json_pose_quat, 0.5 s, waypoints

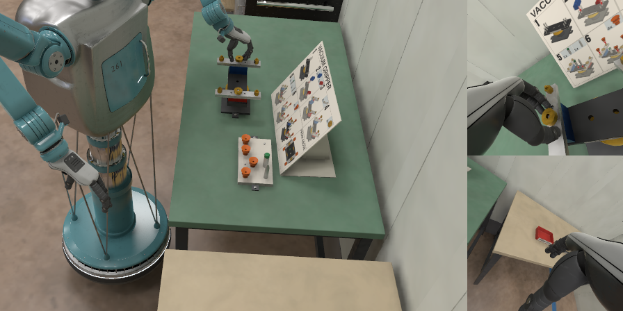R 338 -455 1153, 0 0 -100, 100 0 0, 96, tips 15 -12 123, 21 106 124, 4 106 125. L 300 445 1001, 0 -1 -100, -66 -75 1, 36, tips 15 -21 124, 21 -73 125, 4 -73 126. Base. Camera 973 -1061 2198, -27 63 -72, 88 47 8
{"right": {"position": [0.338, -0.455, 1.153], "rotation": [0.000, 0.707, 0.707, 0.000], "gripper": 0.096, "thumb": [0.015, -0.012, 0.123], "index": [0.021, 0.106, 0.124], "middle": [0.004, 0.106, 0.125]}, "left": {"position": [0.300, 0.445, 1.001], "rotation": [0.006, 0.937, -0.351, 0.002], "gripper": 0.036, "thumb": [0.015, -0.021, 0.124], "index": [0.021, -0.073, 0.125], "middle": [0.004, -0.073, 0.126]}, "base": [0.000, 0.000, 0.000]}

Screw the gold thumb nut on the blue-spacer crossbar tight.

{"left": {"position": [0.302, 0.446, 1.001], "rotation": [0.002, 0.971, 0.237, 0.001], "gripper": 0.037, "index": [0.021, -0.072, 0.125]}}
